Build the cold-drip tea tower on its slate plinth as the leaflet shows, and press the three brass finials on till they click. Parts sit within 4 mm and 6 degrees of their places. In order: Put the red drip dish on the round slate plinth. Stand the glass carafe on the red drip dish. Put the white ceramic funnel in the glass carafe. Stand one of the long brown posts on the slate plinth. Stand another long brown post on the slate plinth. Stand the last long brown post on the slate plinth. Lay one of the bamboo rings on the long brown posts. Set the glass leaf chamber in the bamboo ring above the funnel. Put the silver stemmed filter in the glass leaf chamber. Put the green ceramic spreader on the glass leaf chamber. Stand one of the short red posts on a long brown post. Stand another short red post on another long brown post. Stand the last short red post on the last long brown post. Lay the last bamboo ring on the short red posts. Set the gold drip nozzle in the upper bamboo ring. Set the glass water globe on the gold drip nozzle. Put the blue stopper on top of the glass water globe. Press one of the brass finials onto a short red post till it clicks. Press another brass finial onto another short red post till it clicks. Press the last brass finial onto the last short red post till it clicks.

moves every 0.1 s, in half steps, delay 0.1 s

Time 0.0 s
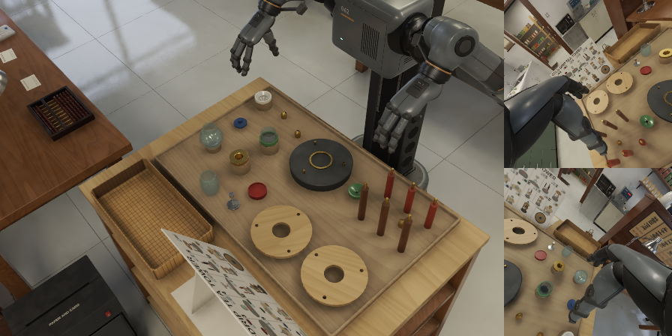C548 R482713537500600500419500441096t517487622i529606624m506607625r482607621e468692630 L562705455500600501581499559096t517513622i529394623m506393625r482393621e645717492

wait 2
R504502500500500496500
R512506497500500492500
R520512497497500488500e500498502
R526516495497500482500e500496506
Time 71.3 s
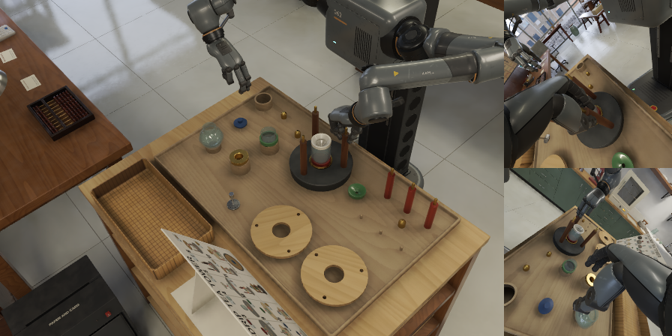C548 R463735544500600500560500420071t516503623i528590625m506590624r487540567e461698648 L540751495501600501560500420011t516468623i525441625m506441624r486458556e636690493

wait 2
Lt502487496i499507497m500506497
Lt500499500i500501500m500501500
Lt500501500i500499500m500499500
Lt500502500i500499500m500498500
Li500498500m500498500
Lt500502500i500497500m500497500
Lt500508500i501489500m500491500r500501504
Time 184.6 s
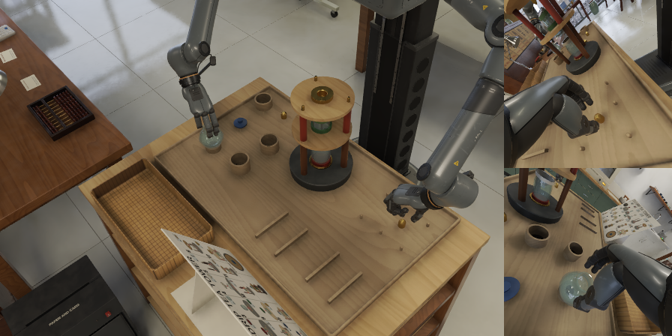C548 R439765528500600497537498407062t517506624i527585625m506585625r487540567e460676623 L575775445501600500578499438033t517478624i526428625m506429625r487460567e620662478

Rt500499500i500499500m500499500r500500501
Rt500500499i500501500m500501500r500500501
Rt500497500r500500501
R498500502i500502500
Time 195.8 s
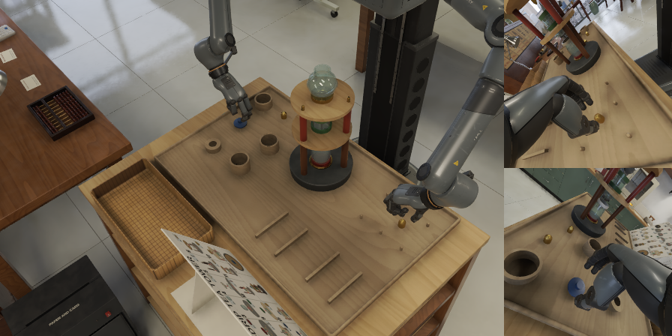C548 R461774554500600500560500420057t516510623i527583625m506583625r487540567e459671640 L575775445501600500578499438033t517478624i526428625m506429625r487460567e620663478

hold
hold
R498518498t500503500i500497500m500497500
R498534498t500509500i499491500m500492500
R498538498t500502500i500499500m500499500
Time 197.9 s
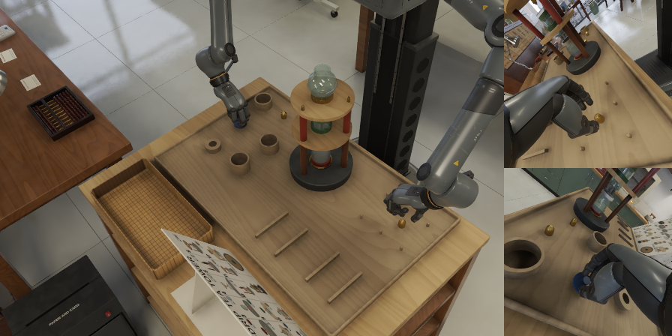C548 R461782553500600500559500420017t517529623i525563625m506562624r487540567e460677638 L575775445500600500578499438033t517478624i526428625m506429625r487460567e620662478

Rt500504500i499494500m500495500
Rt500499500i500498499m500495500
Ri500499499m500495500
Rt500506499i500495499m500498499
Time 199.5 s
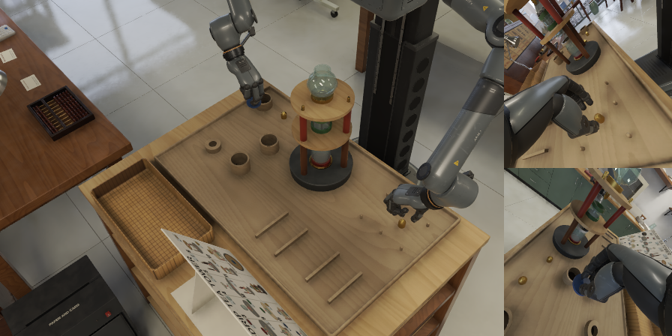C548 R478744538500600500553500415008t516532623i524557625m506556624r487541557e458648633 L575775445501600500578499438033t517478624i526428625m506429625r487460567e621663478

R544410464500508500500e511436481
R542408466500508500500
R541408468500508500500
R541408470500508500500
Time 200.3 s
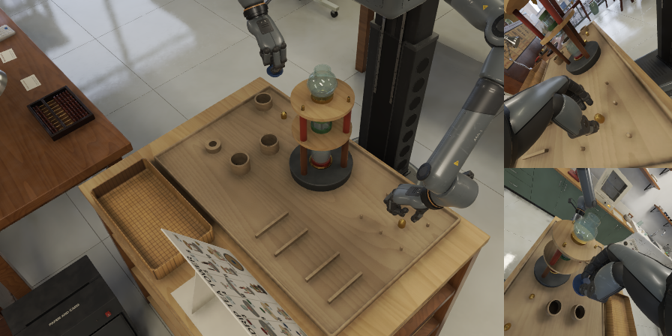C548 R496703524500600500542500409008t516532623i524557625m506556624r487542557e465625628 L575775445500600500578499438033t517478624i526428625m506429625r487460567e620663478

R548410466500508500500e527454479
R552416460500508500500e531454469
R562432451e530464453
R569450443e531474440
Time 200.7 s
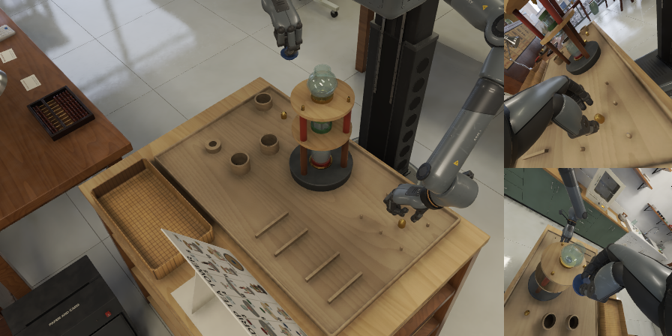C548 R506687517499600500537501407008t516532623i524557625m506556624r487542557e469618624 L575775445501600500578499438033t517478624i526428625m506429625r487460567e621663478

R571476439e535482430
R567500441
R550514456
R531518473
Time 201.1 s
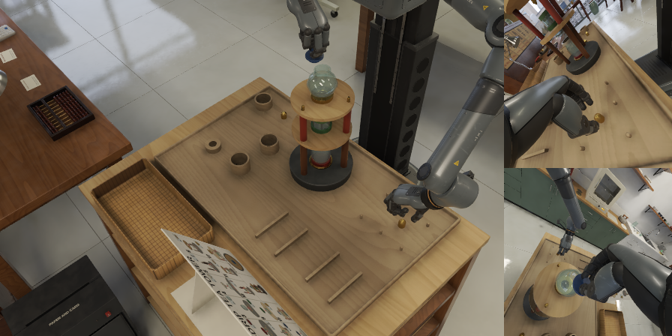C548 R521684504499600501537501407008t516532623i524557625m506556624r487542557e477614609 L575775445500600500578499438033t517478624i526428625m506429625r487460567e621663478

R514512489
hold
hold
Rt503518494i499488496m500494498r500501500
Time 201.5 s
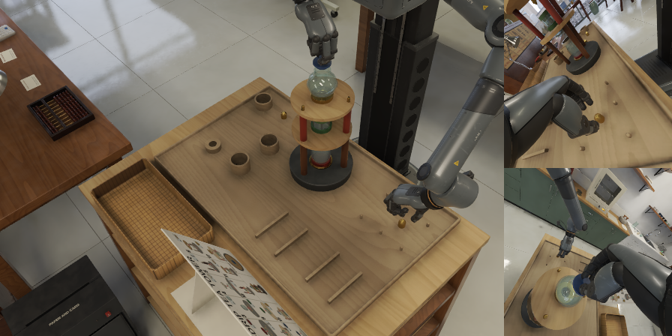C548 R523686502500600501537501407008t516532623i524557625m506556624r487542557e479615604 L575775445500600500578499438033t517478624i526428625m506429625r487460567e621663478

hold
hold
R500504498500500498500
R498506498500500494500
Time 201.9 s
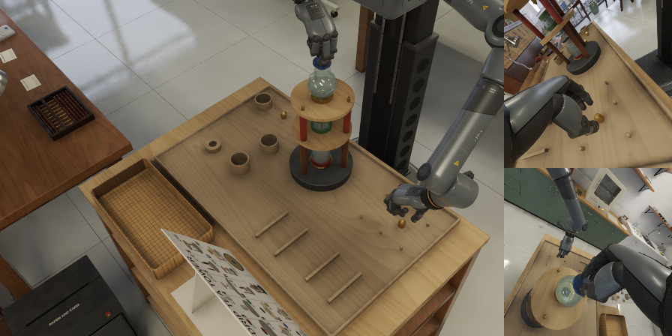C548 R523686502500600501537500407008t517532623i524557625m506556625r486543557e479615604 L575775445500600500578499438033t517478624i526428625m506429625r487460567e621663478

R498506498500500494500
R498506498500500494500
hold
hold
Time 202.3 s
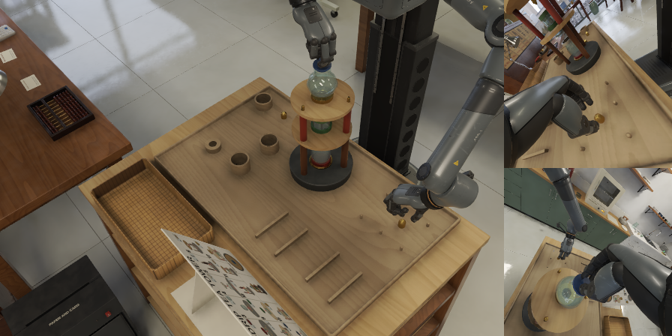C548 R523688501504600500537499407008t517532623i524557625m506556625r486543557e477617604 L575775445501600500578499438033t517478624i526428625m506429625r487460567e621663478

hold
hold
R500500500
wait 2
R500500502498500500500
R500502502496500500500
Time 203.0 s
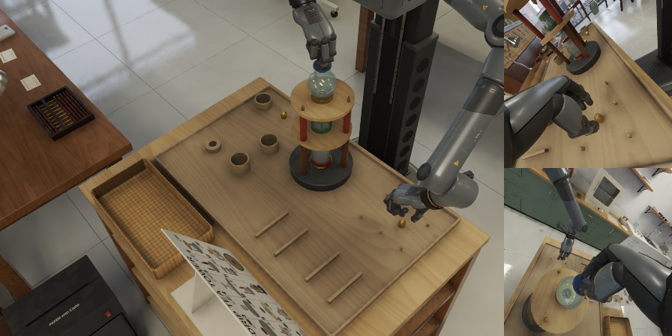C548 R523688501504600500537498407008t517532623i524557625m506556625r486543557e477617604 L575775445500600500578499438033t517478624i526428625m506429625r487460567e621663478

R500504502
R502504502498500500500
R502504502
hold
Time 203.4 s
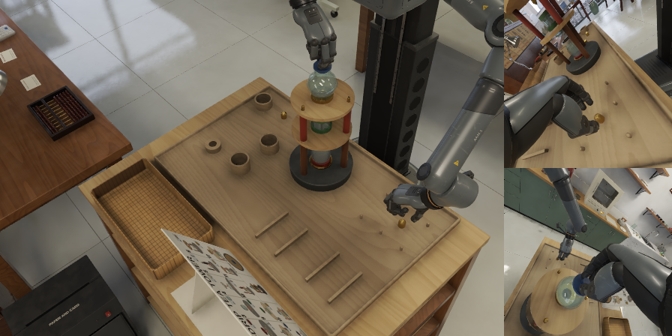C548 R524688502504600498537497407008t517532623i524557625m506556625r486543557e477617604 L575775445500600500578499438033t517478624i526428625m506429625r487460567e621663478

hold
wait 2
R498508500
R500514500t504518495i499487495e504498496
R500520500e504498496
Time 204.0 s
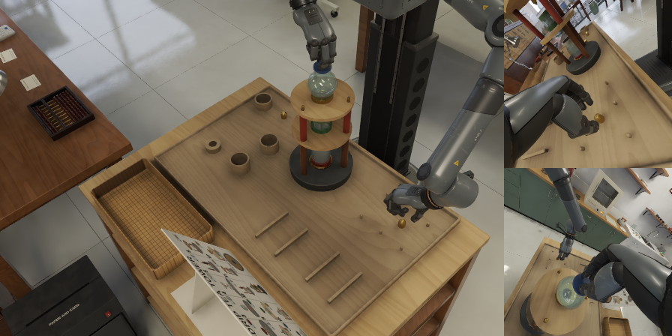C548 R523689502504600498537497407008t517532623i524557625m506556625r486543557e477617604 L575775445500600500578499438033t517478624i526428625m506429625r487460567e621663478

R500522500
R500526500
R498528502
R498530502t501518494i499489496m500493496
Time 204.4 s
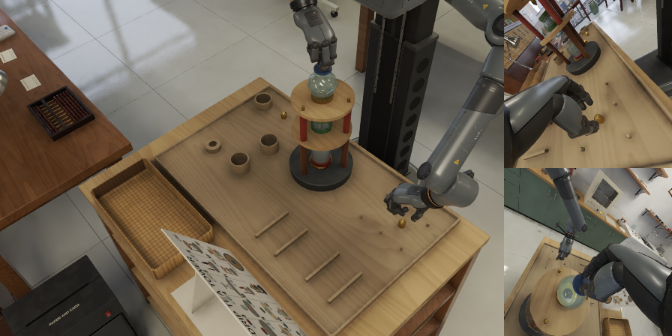C548 R524690502504600497537496407008t517532624i524557625m506556624r486543557e478617604 L575775445500600499578499438033t517478624i526428625m506429625r487460567e621663478

R498528500
R498522498
R496514498
R496506500
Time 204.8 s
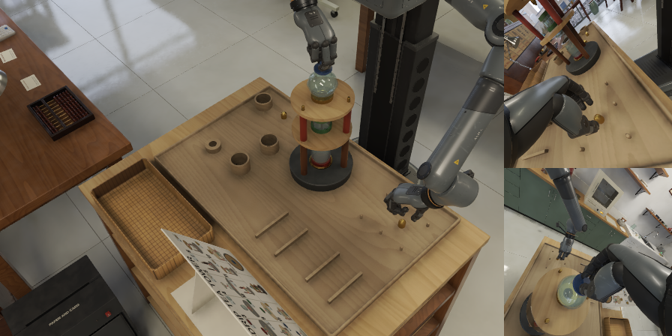C548 R524690502504600498537497407008t517532623i524557625m506556624r486543557e478617604 L575775445500600499578499438033t517478624i526428625m506429625r487460567e621663478

R498500500
R500498500
hold
R500498502
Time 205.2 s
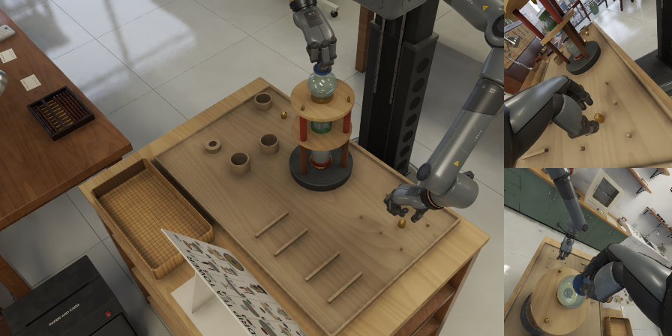C548 R524690501504600498537497407008t516532623i524557625m506556624r486543557e477617604 L575775445500600500578499438033t517478624i526428625m506429625r487460567e621663478

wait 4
Rt501509497i500494498m500496498
Rt501500500i500499500m500499500
Rt500499500i500501500m500501500
Rt500499500i500502500m500502500
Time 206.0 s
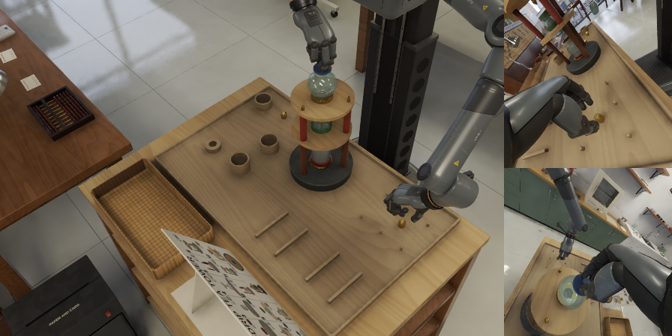C548 R524690502504600498537497407011t517530624i524558626m506557625r486543557e477617604 L575775445500600500578499438033t517478624i526428625m506429625r487460567e621663478

Rt500499500i500502500m500503500
Rt500498500i500503500m500503500
Rt500493500i501512499m500511500r500498504
Rt500491500i501512499m500512500r500498506
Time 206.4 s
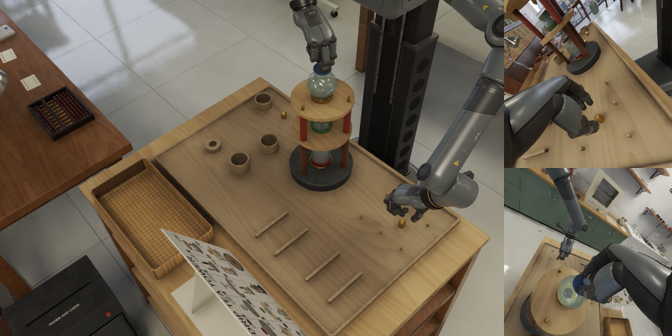C548 R524690502504600498537497407018t516527624i525563625m506562624r486543557e477617604 L575775445500600500578499438033t517478624i526428625m506429625r487460567e621663478

Rt500494500r500498507
Rt500498500r500499505
Ri500501500r500499504
hold
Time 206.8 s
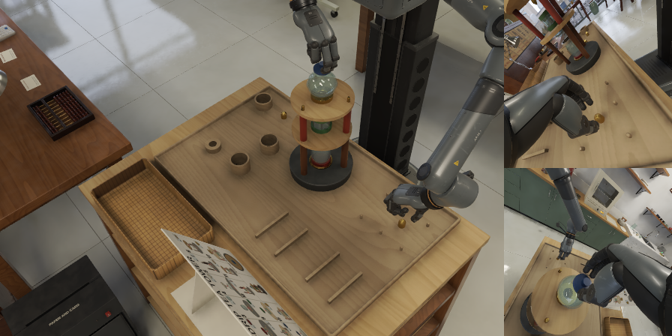C548 R524690502504600498537497407033t516522624i526572624m506571625r487540564e477617604 L575775445500600500578499438033t517478624i526428625m506429625r487460567e621663478

R500492500r500500502
R500474500
R494464506500504500500e503486516
R483466515500510500500e503478526
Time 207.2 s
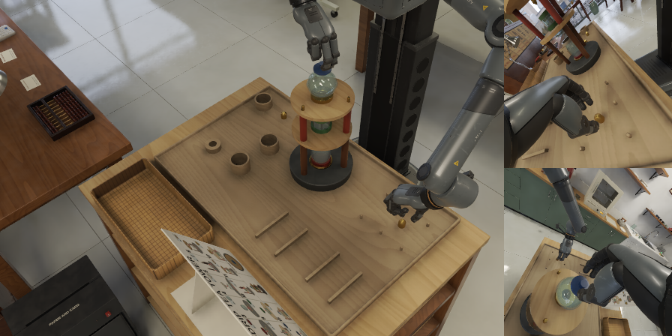C548 R523686502504600498536497407033t516522624i526572625m506572625r487540567e478615606 L575775445500600500578499438033t517478624i526428625m506429625r487460567e621663478

R467474530500516500500e498474542
R450484544500524500500e497472558
R440506555500530500500e497474564
R439532559502532500500e499480558
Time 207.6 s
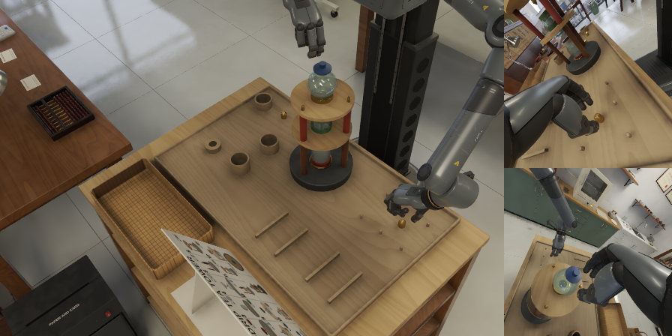C548 R513683510503600497520497402033t516522624i526572625m506572625r487540567e477610617 L575775445500600500578499438033t517478624i526428625m506429625r487460567e621663478

R446556555502534502500e498490544
R456574548502534502500
R468584542502534500500
R476590537502536500500
